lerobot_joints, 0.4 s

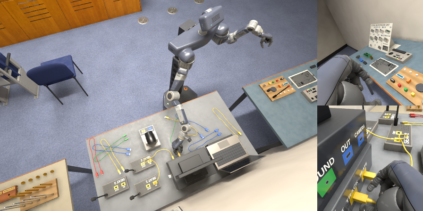R joints 64 45 -56 48 -11 -49 120, 523 -672 51, 57 -22 -79, -34 -94 2, 15, tips 15 26 124, 15 68 125, 7 45 65, -10 42 57, -22 40 52. L joints 83 62 -34 121 42 -100 46, 411 469 429, 47 3 -88, -60 -72 -34, 17, tips 15 -24 124, 15 -69 125, 6 -44 74, -10 -40 66, -22 -39 59. Torso joints 663. Base. Camera 571 -947 1477, -32 29 -90, 67 74 0
{"right_j1.pos": 63.8, "right_j2.pos": 44.9, "right_j3.pos": -56.1, "right_j4.pos": 47.9, "right_j5.pos": -11.4, "right_j6.pos": -49.4, "right_j7.pos": 119.9, "right_grip.pos": 15, "right_thumb_x.pos": 14.5, "right_thumb_y.pos": 26.5, "right_thumb_z.pos": 123.9, "right_index_x.pos": 14.9, "right_index_y.pos": 67.5, "right_index_z.pos": 125.5, "right_middle_x.pos": 6.7, "right_middle_y.pos": 45.1, "right_middle_z.pos": 64.8, "right_ring_x.pos": -9.9, "right_ring_y.pos": 41.6, "right_ring_z.pos": 57.4, "right_little_x.pos": -21.9, "right_little_y.pos": 40.4, "right_little_z.pos": 52.2, "left_j1.pos": 82.5, "left_j2.pos": 61.9, "left_j3.pos": -34.3, "left_j4.pos": 121.1, "left_j5.pos": 41.9, "left_j6.pos": -99.9, "left_j7.pos": 45.8, "left_grip.pos": 18, "left_thumb_x.pos": 14.9, "left_thumb_y.pos": -24.5, "left_thumb_z.pos": 124.3, "left_index_x.pos": 15.1, "left_index_y.pos": -69.4, "left_index_z.pos": 125.2, "left_middle_x.pos": 5.8, "left_middle_y.pos": -44.0, "left_middle_z.pos": 74.1, "left_ring_x.pos": -9.9, "left_ring_y.pos": -40.1, "left_ring_z.pos": 65.8, "left_little_x.pos": -21.6, "left_little_y.pos": -39.4, "left_little_z.pos": 59.2, "t1.pos": 663.1, "forward.pos": 0.0, "left.pos": 0.0, "turn_left.pos": 0.0}

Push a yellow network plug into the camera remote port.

{"right_j1.pos": 71.3, "right_j2.pos": 42.2, "right_j3.pos": -56.7, "right_j4.pos": 65.3, "right_j5.pos": -9.2, "right_j6.pos": -60.3, "right_j7.pos": 110.3, "right_grip.pos": 16, "right_thumb_x.pos": 14.7, "right_thumb_y.pos": 24.8, "right_thumb_z.pos": 123.7, "right_index_x.pos": 14.9, "right_index_y.pos": 68.5, "right_index_z.pos": 125.5, "right_middle_x.pos": 6.7, "right_middle_y.pos": 42.3, "right_middle_z.pos": 72.3, "right_ring_x.pos": -9.9, "right_ring_y.pos": 40.7, "right_ring_z.pos": 62.0, "right_little_x.pos": -21.0, "right_little_y.pos": 38.8, "right_little_z.pos": 58.4, "left_j1.pos": 82.4, "left_j2.pos": 62.0, "left_j3.pos": -34.3, "left_j4.pos": 121.0, "left_j5.pos": 41.9, "left_j6.pos": -99.9, "left_j7.pos": 45.8, "left_grip.pos": 18, "left_thumb_x.pos": 15.1, "left_thumb_y.pos": -24.4, "left_thumb_z.pos": 124.3, "left_index_x.pos": 14.9, "left_index_y.pos": -69.5, "left_index_z.pos": 125.2, "left_middle_x.pos": 5.7, "left_middle_y.pos": -44.0, "left_middle_z.pos": 74.2, "left_ring_x.pos": -9.9, "left_ring_y.pos": -40.2, "left_ring_z.pos": 65.7, "left_little_x.pos": -21.4, "left_little_y.pos": -39.5, "left_little_z.pos": 59.2, "t1.pos": 662.8, "forward.pos": 0.2, "left.pos": -0.1, "turn_left.pos": 0.0}
